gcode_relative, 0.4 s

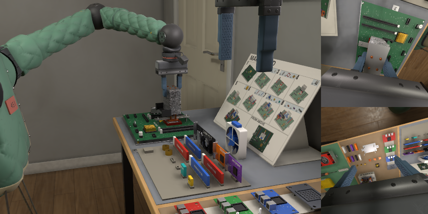R 576 -591 362, 0 0 -100, 0 100 0, 110. L 685 137 131, 0 0 -100, -100 0 0, 44. Base. Camera 324 -1054 435, 25 93 -28, 97 -26 -2

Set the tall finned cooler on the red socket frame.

T2 G91 G1 X0.0 Y0.0 Z-4.4 A0.0 B0.1 C-0.3 S33.6
